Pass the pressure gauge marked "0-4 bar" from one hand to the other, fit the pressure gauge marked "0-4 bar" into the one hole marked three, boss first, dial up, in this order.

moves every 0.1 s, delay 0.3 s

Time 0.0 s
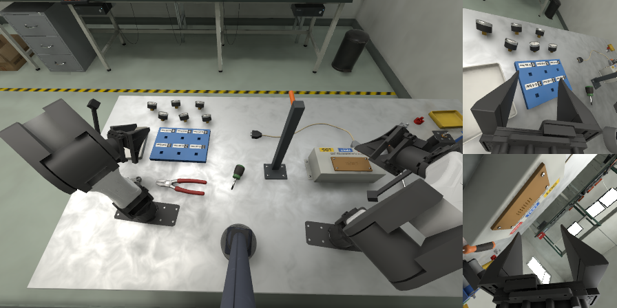C557 R597629336476551582421440514075 L424627360559547566581472448075

hold
L499500505500502502500
L496501512501504505500
L493502521502507509500
L491503530502509512500
L490504538503511514500
L490505542503511515500
L490506544503511516500
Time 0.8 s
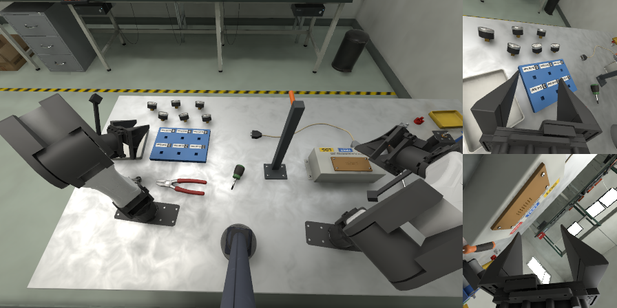C557 R597629336476551582421440514075 L422627365559550563579480442075

L492507545503511516500
L493507546504511516500
L493507547504511516500
L494507547504511517500
L494508547505511517500
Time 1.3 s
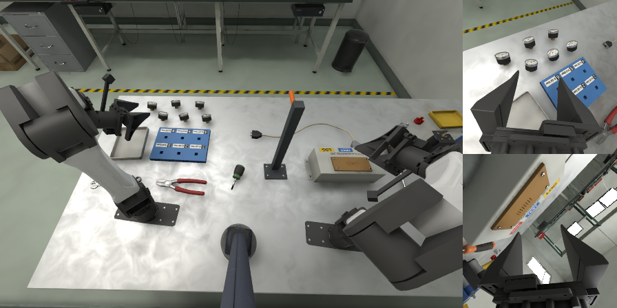C557 R597629336476551582421440514075 L418630385556561555569501428075

L495508545505510517500
L496509543505510516500
L496508536504508514500
L497508528503506510500
L498506519501504507500
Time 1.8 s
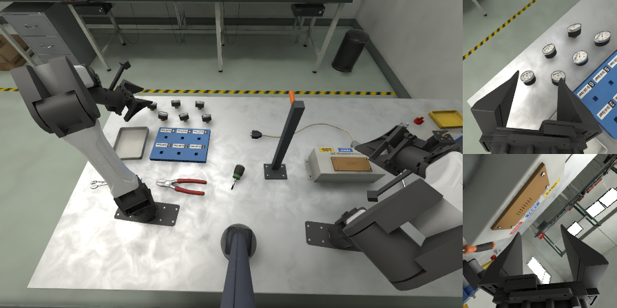C557 R597629336476551582421440514075 L416633406548571551553523418075

L499504511500503505500
L500501505500502503500
L500501502
hold
hold
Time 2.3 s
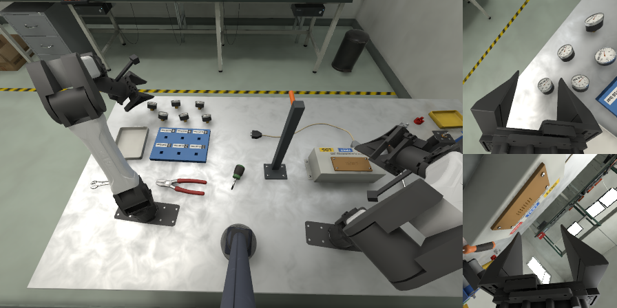C557 R597629336476551582421440514075 L415635417542575550543532416075

R500500500500500499500 L502502499500501501500
R500500500501498496500 L510503498501504504500
R501500500503495491500 L521505496502507507500
R501500500504491485500 L532505494504510510500
R501501500506488481500 L541505492506513513490
R500501500506486478500 L545504491507515514500
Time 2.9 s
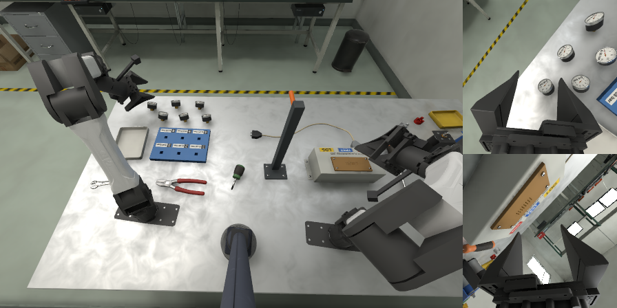C557 R597628336476551582420441513075 L416635417542576550541533415075

R500501499506486477500 L547502491507515515500
R501500499507486477500 L548500491507515515500
R501501499507486477500 L548500491507515515491
R500501500506486477500 L546503491507515514500
R500501500506486477500 L543507491507514513500
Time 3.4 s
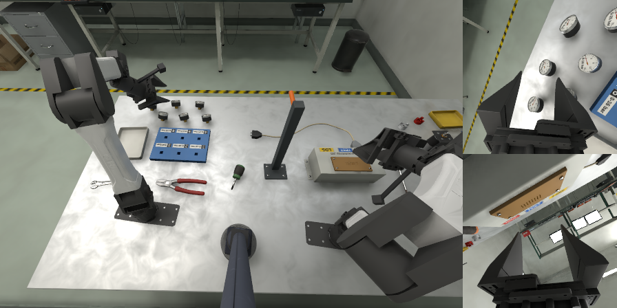C557 R597628336475551582406467492075 L435638413538579548516546412065

R500500500506486478500 L535510492506511511500
R500500500506487478500 L526510493505509509500
R500500499505489481500 L517507496503506506500
R500501499504491486500 L510503498502504504500
R500501500502495492500 L505501499
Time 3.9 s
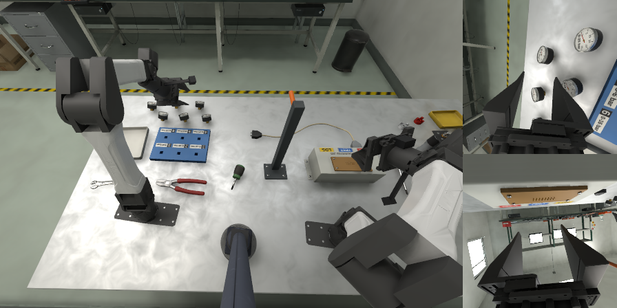C557 R597628336475551582405505469075 L455640409531582548486554417056

hold
hold
hold
L502507507502499501500
L505514513
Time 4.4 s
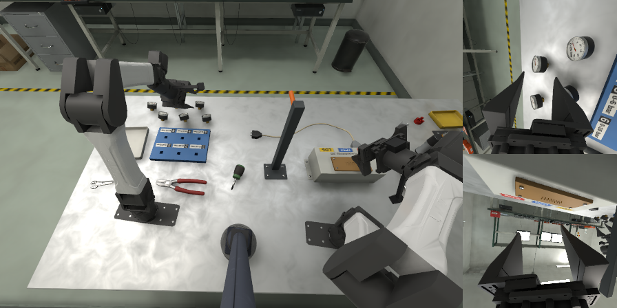C557 R597628336476552582412525458075 L460642407530582548478555419056

L507519516501498500500
L507520516
L506517514
L504514511
L502508507
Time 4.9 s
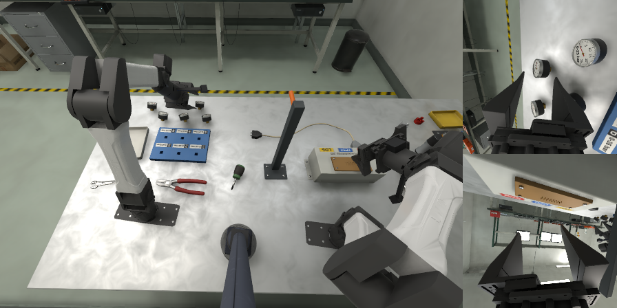C557 R597628336476552582413525458075 L462647411529582550479556420056

hold
hold
L501501502501499500462
hold
L500501501
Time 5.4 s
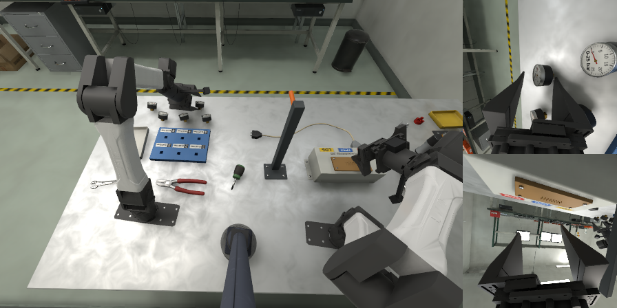C557 R597628336476552582413525458075 L464652414529582550479556420056

hold
hold
hold
L499501500499499500491
hold
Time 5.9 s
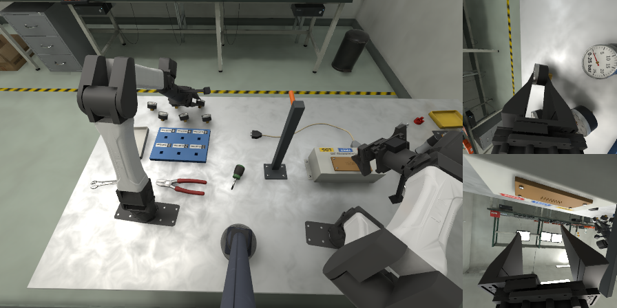C557 R597628336476552582413525458075 L464652415529581551479557420024

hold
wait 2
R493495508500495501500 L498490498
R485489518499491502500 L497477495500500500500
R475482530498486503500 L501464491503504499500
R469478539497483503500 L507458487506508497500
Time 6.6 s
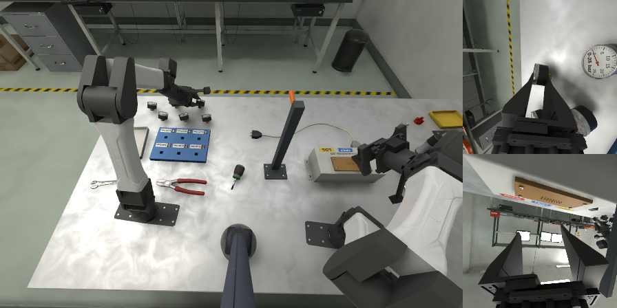C557 R597628336475552582413525458075 L464651415529581550480557420024

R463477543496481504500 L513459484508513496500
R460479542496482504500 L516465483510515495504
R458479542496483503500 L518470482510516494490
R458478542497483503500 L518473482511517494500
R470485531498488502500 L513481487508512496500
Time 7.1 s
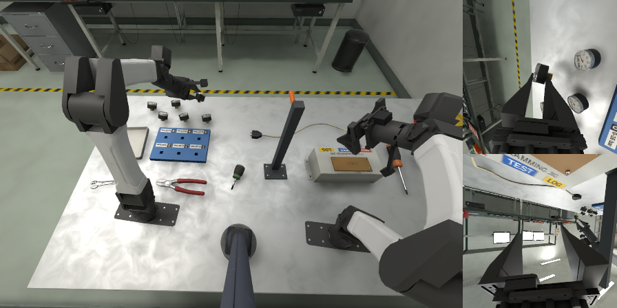C557 R583620351450553569426517434075 L466635410537577552473563427020

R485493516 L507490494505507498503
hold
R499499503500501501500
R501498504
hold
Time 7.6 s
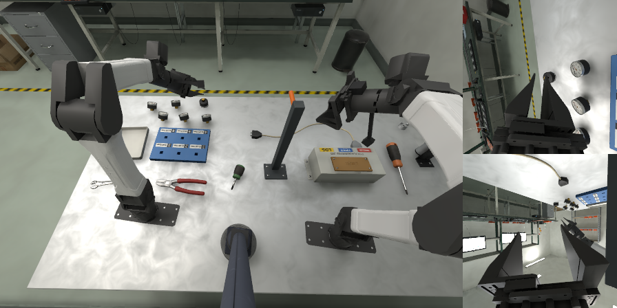C557 R569613364436554555441511420075 L472627404551568552465572440018

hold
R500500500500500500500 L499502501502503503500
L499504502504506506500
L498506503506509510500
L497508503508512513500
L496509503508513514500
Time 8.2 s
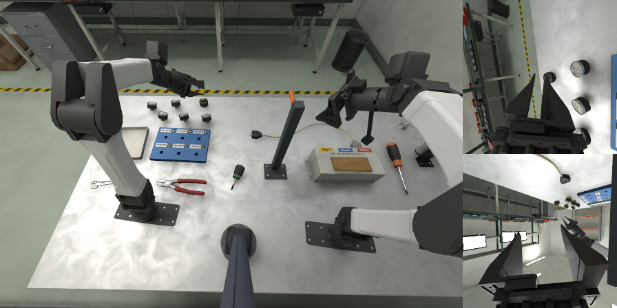C557 R569613364436553555440511421075 L472627404551568552464572441018

L496510504509514515500
L497510504509514515500
L497510504508514515509
L496509504508513514500
L495509504508513514500
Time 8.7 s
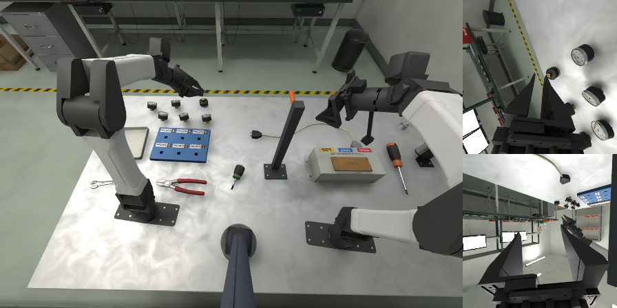C557 R569613364436553555440510421075 L471630406548571552441570459018

L495509504508514515500
L496509504508514515500
L496509504508514515500
L496509504508514515500
L496508505508514515500
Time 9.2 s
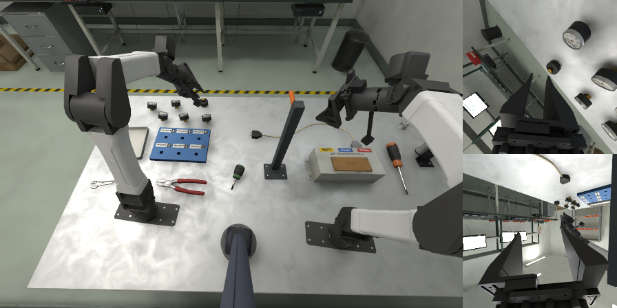C557 R569613364436553555440510421075 L469634408542574552420558483027

L496508505508514515508
L496507505508514515500
L496508506508514515500
L496508507508514515500
L496508508508514514500
